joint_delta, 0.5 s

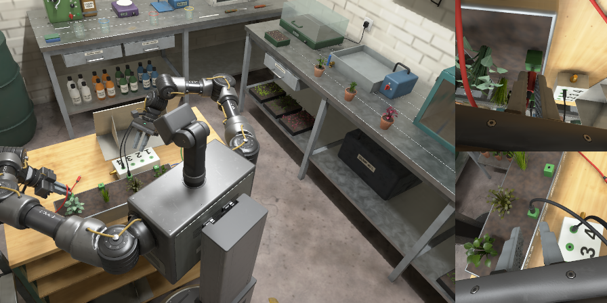R joints 92 41 -85 103 -62 27 59, 509 -129 218, -12 64 -76, 98 19 0, 24. L joints 94 26 -108 64 -68 50 14, 577 178 135, -32 -56 -76, 87 -49 0, 12. Torso joints 798. Base. Camera -425 475 1257, 44 -57 -69, -75 -66 7

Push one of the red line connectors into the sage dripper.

R500499499498500501499500 L493499500498504495499488 B500500500
